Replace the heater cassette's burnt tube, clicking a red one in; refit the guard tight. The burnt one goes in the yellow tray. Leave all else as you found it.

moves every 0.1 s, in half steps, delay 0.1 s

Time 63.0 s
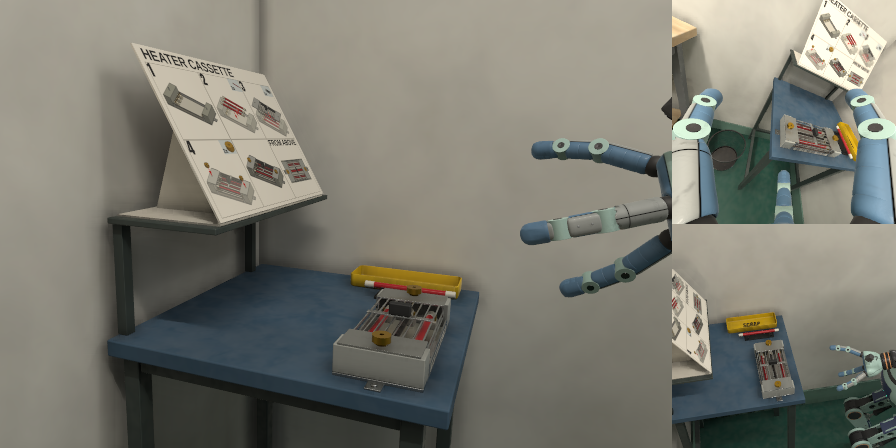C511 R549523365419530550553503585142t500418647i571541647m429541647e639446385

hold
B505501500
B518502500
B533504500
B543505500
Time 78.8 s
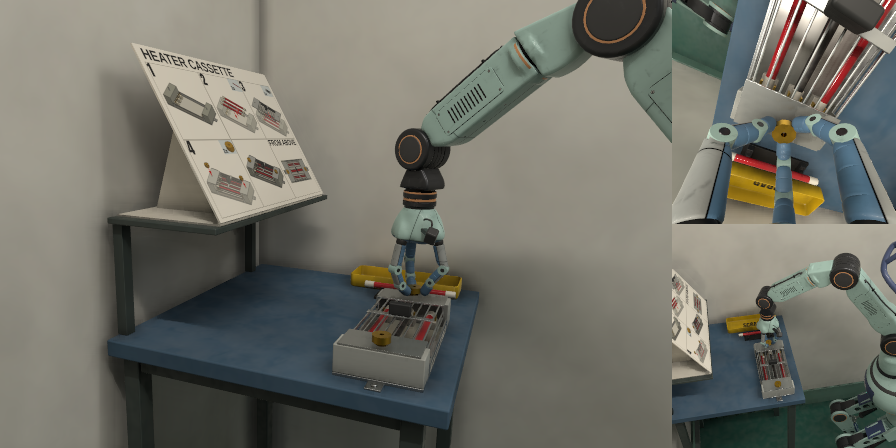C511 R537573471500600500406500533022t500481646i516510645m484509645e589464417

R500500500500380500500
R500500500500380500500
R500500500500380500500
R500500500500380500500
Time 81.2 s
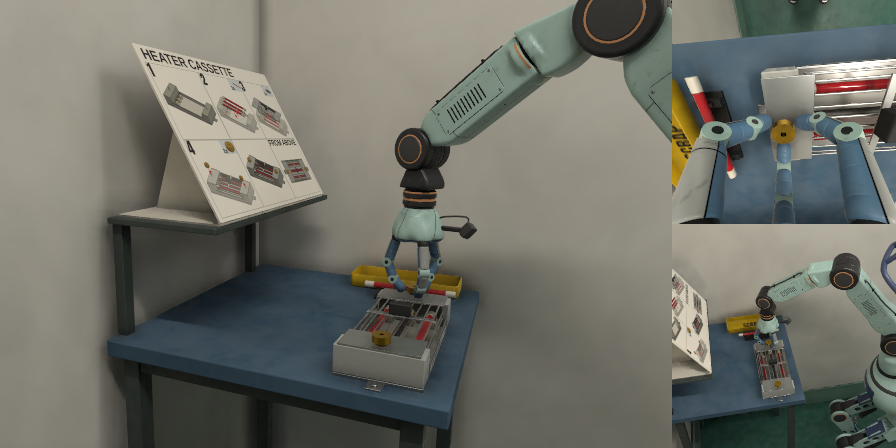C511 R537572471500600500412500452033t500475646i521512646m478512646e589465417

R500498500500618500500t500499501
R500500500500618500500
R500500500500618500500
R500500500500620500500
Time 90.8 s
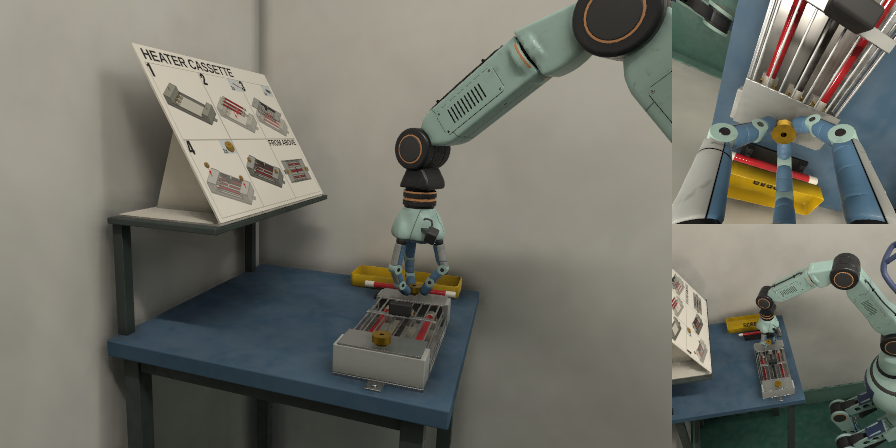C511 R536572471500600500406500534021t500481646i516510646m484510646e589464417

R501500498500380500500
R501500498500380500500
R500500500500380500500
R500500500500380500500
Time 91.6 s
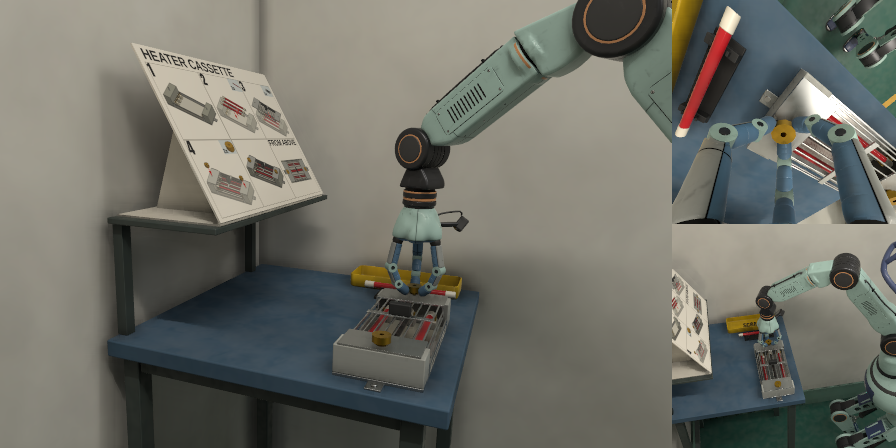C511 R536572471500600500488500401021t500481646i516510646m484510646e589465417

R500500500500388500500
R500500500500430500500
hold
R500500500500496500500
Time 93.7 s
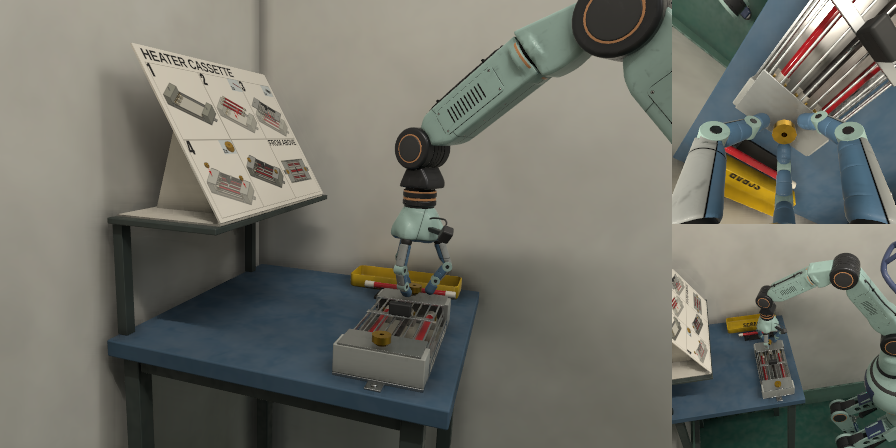C511 R537572471500600500404500527037t500473646i523513646m477513646e589464417

R500500500500618500500
R500500500500618500500
R500500500500618500500
R500500500500618500500
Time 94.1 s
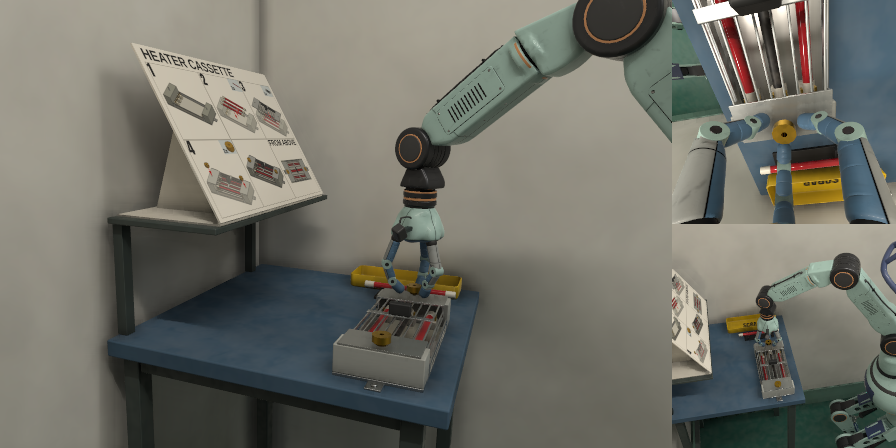C511 R537572471500600500460500592037t500473646i523513646m477513646e589464417

R500500500500620500500
R500500500500620500500
R500500500500618500500
R500500500500618500500
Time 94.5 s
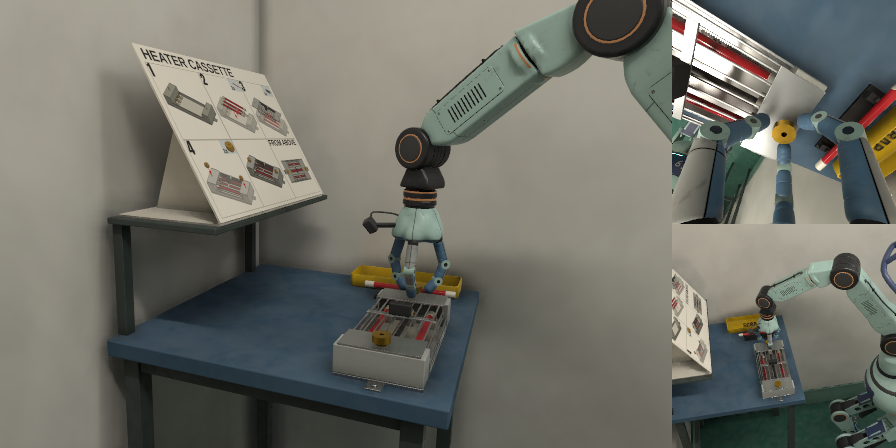C511 R537572471500600500546500589037t500473646i523513646m477513646e589464417

R500500500500618500500
R500500500500620500500
R500500500501616498500t500504500i497498500m504498500
R500500500501616498500
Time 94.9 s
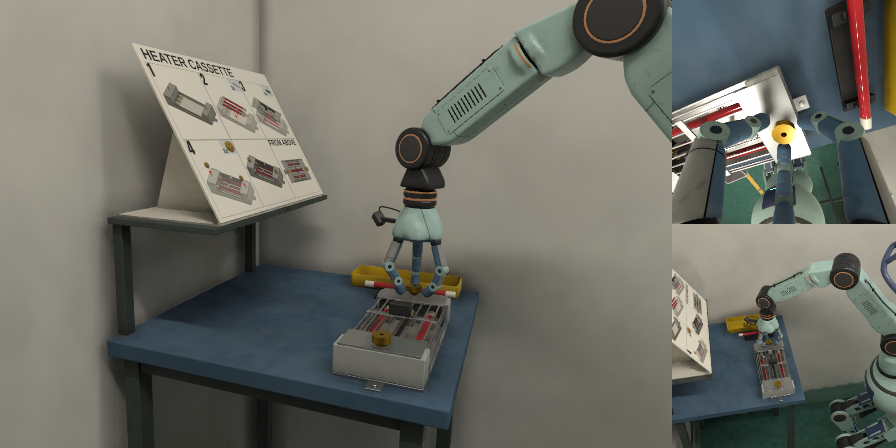C511 R537572471500600500598501519037t500473646i523513646m477513646e589464418

R500500500500610500500t500504500i496498500
R500500500500572500500t500504500i496498500m504498500
R500500500500524500500t500501500i499500500m500499500
R500500500500458500500t500504499i495497498m505497498
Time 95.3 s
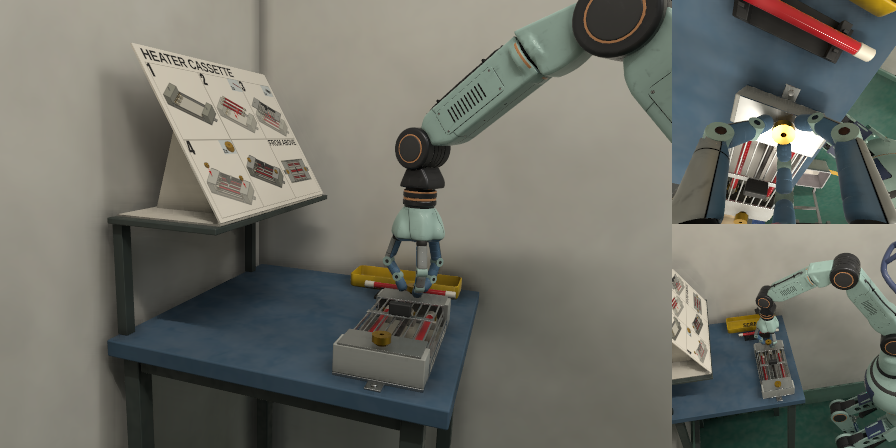C511 R537572471500600500586500449028t500478646i519511646m481511646e589464418

R500500500500406500500i495497498m505497498
R500500500500384500500t500504499
R500500500500382500500
R500500500500380500500t500504498i496496498m505497498
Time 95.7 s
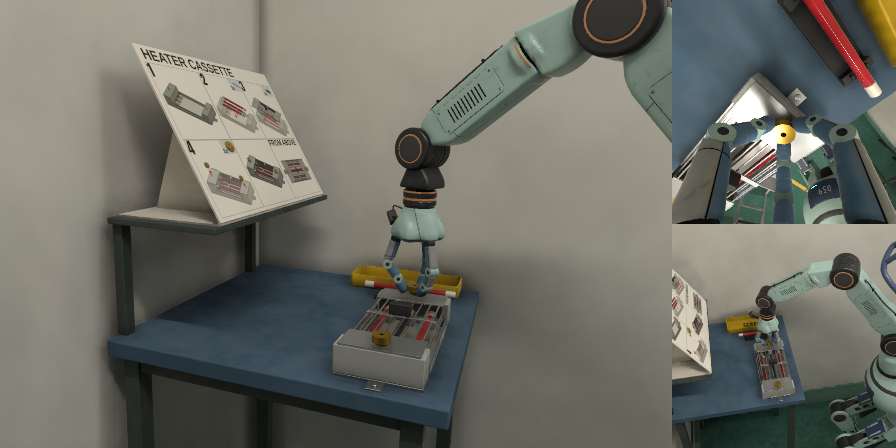C511 R537572471500600500600500501023t500480646i516510646m483510646e589464417

R500500500500380500500
R500500500499382502500
R500500500499382502500m505498498
R500500500500380500500i496495498
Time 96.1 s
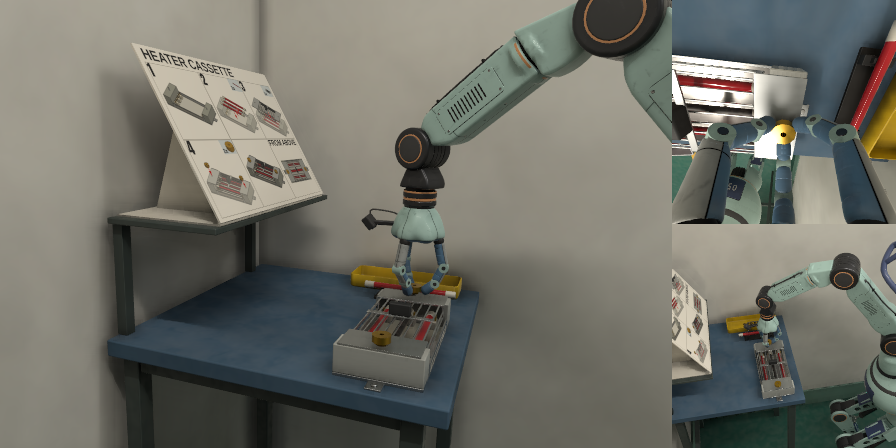C511 R537572471500600500562500579023t500480646i516510646m483509646e589464417

R501500498500380500500
R501500498500382500500
R500500500500382500500
R500500500500380500500
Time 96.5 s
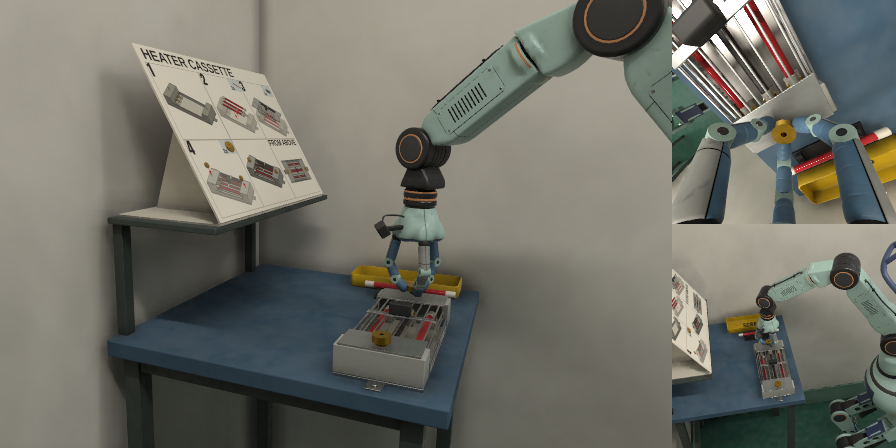C511 R537572471499600500477500597023t500480646i516510646m483510646e589464417

R501500498500382500500
R501500498500380500500
R500500500501380498500
R500500500501380498500
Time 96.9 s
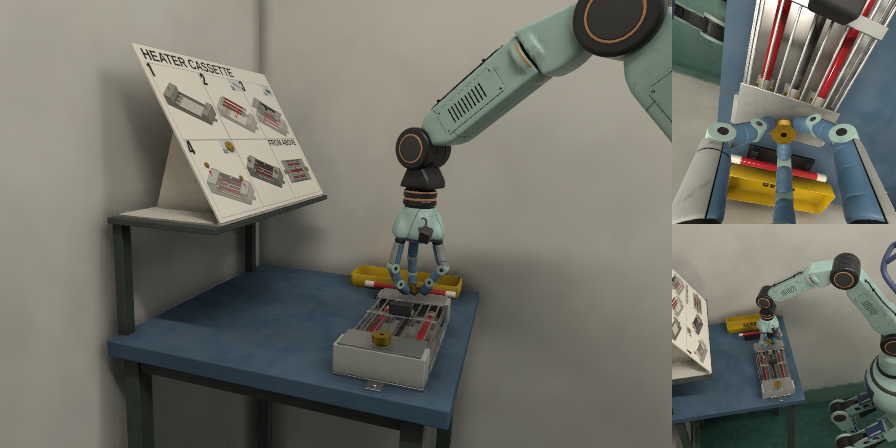C511 R536572471499600500410499544023t500480645i516510646m483510646e589464417

R501500498500380500500
R502500501500380500500
R502500501500382500500
R500500500500380500500
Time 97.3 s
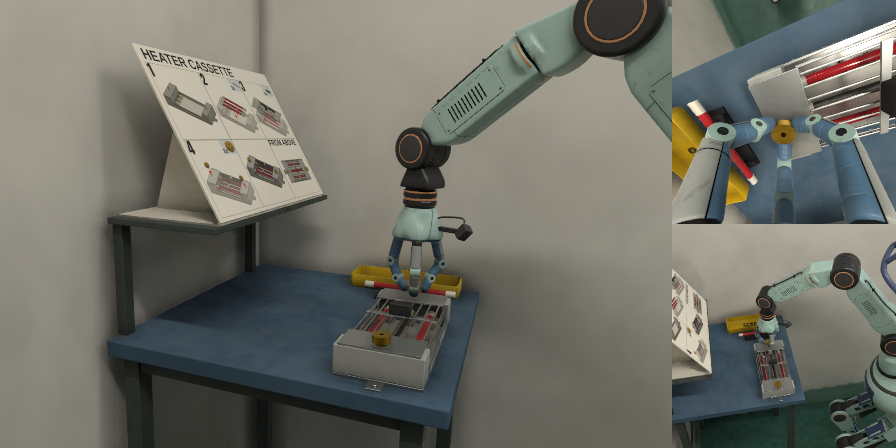C511 R537572471500600500410500457023t500480645i516510646m484510646e589464417

R500500500500380500500
R500500500500382500500
R500500500500382500500
R502500501500382500500m504496498
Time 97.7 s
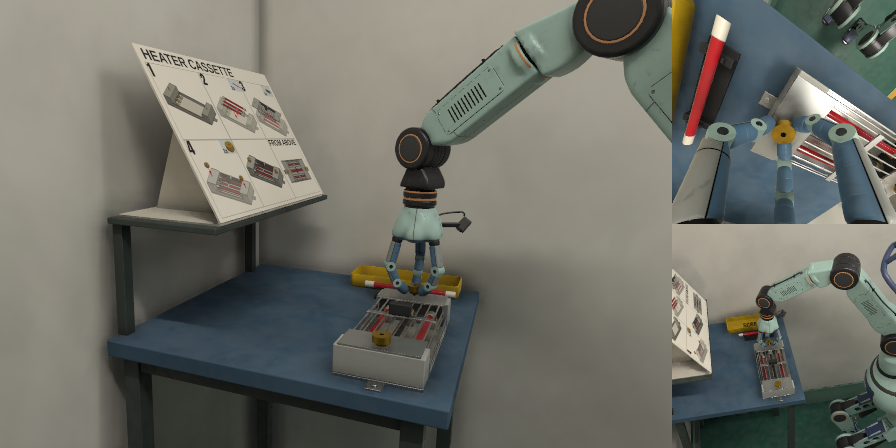C511 R537572471500600500478500403023t500480646i517510646m484510646e589464417

R500500500500388500500
R500494500500430500500
R500488500
R500484500502496501500
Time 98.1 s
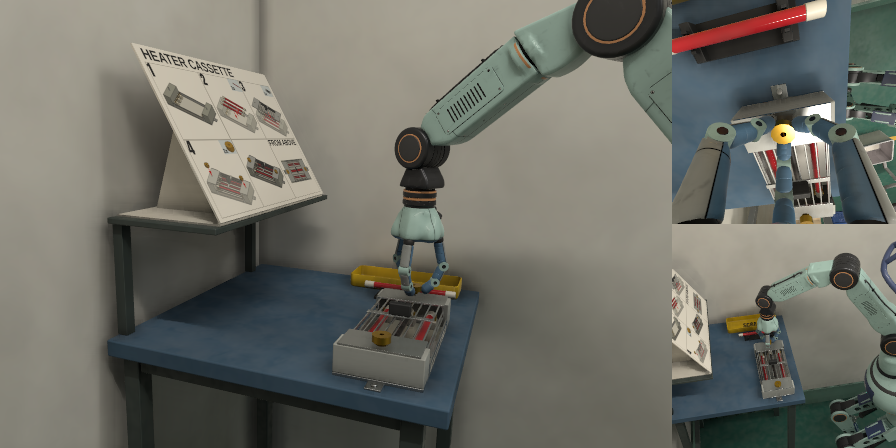C511 R537572471500600499549499413023t500480646i517509646m483510646e589464417

R500482500
R500480500
R500478500
R500486500
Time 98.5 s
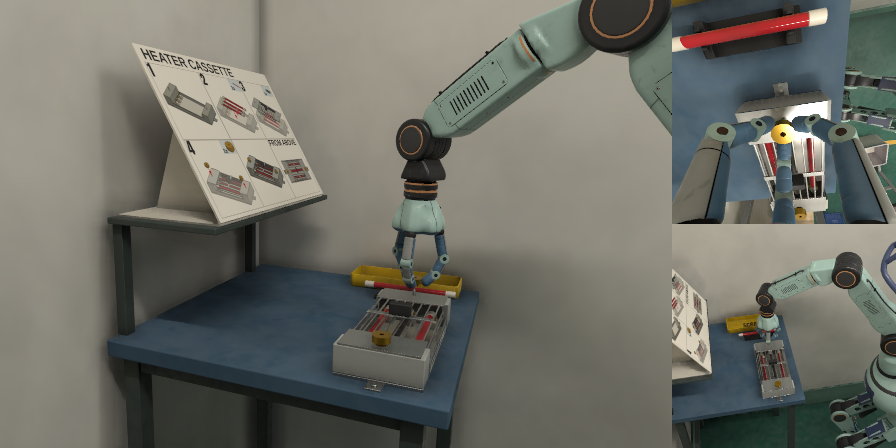C511 R537568471500600500551500414023t500480646i517509646m483509646e590463416

hold
hold
R485496490498510499500
R468490479500522500500
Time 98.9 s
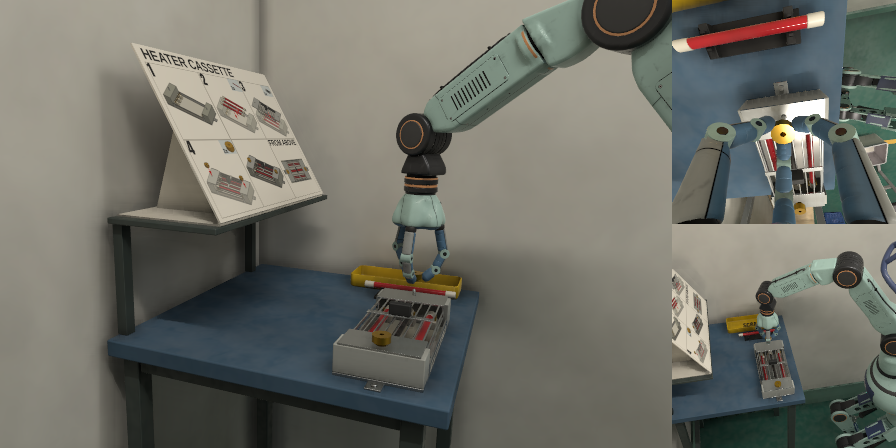C511 R537566471500600500551500414023t500480646i516509646m483509646e591463416

R446486466500532500500
R431486456500542500500
R419492448500546500500
R416498446500546500500
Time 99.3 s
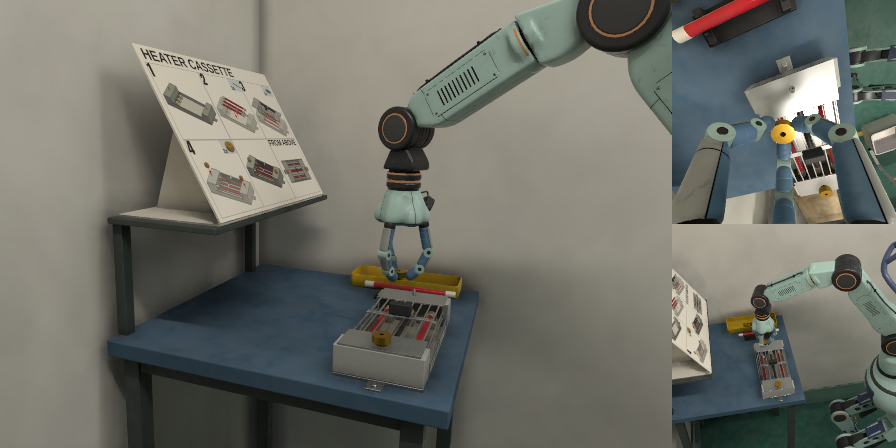C511 R526564464500600500530500405023t500480646i517509646m483509646e587464414

R413500444500546500500t500504499m503496499
R414500445500546500500
R414500445499548502500
R416500446499546502500
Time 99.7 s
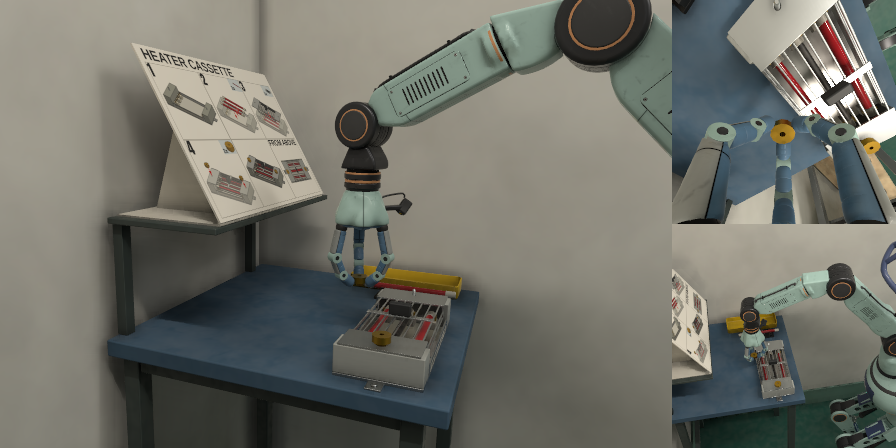C511 R507563452501600500495500400023t500479646i516509646m483509646e578469411

R414500445499546502500
R413500444499546502500
R415504447500546500500
R420512451502546501500
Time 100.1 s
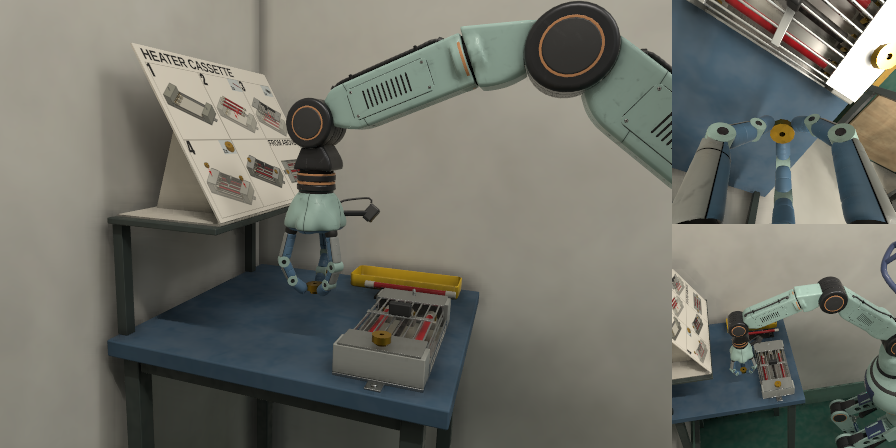C511 R489563440501600500462500408023t500479646i516509646m483508646e567478409

R436536459501546503500
R457560471499542502500
R479572488499534502500
R493574496499526502500
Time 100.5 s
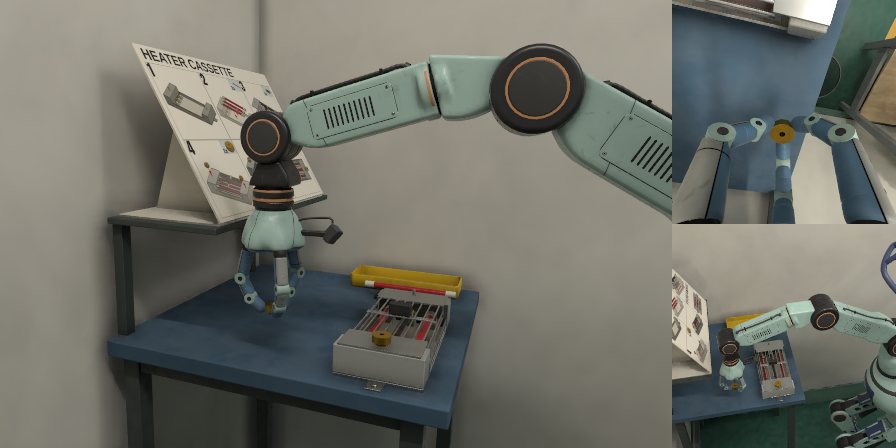C511 R475571431501600500433500425023t500479646i516509646m483508646e556491406

R500556500499518502500
R500538500500510500500
R500524500
R500520500
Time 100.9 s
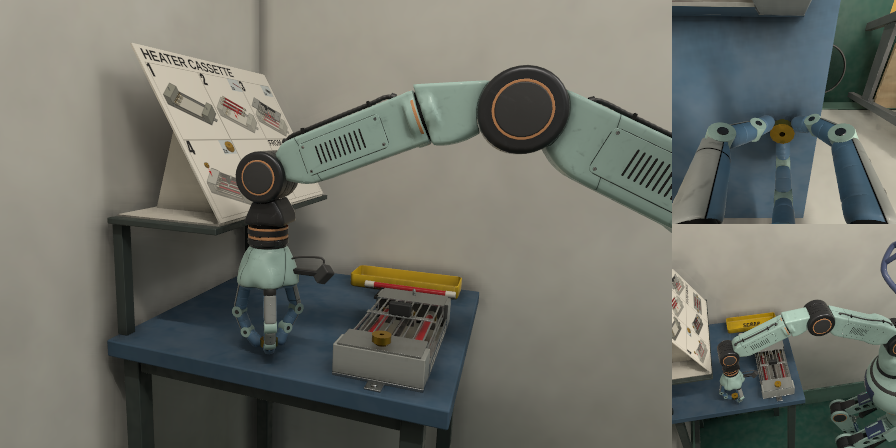C511 R474583430500600500423500436023t500479646i516509646m483508646e554496407

R500512500501500503500
hold
R502502501500500500500
R500502500
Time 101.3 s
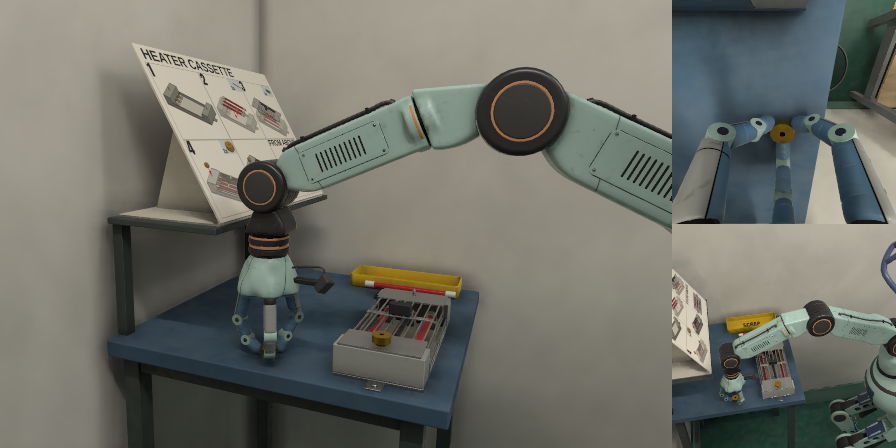C511 R474586430499600500423499436023t500479646i516509646m483508646e554496407

hold
Rt500503499i497497499m503498499
R500500500t500501500i499499500m501499500
Rt500499500i501501500m499501500
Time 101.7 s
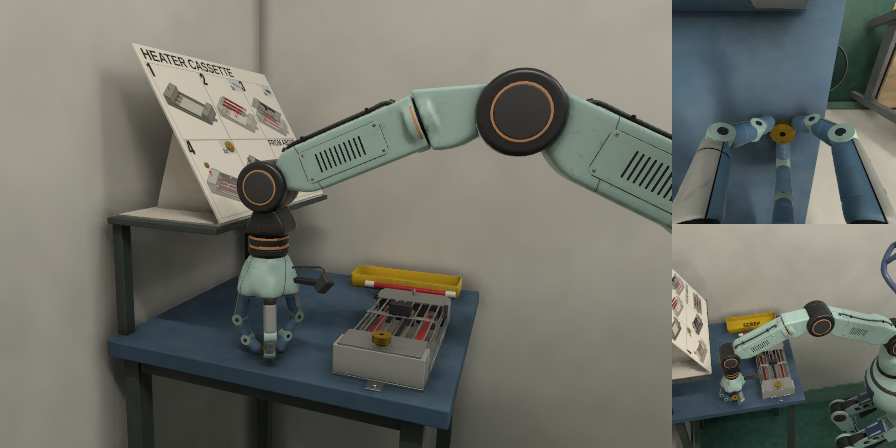C511 R474586430500600500423500436023t500479646i516509646m483509646e554496407

Rt500497500i503502500m497502500
R500496500500504500500t500495500i504502500m495503500
R500480500500518500500t500490500i508505500m491506500
R500460500500534500500t500493500m493505500
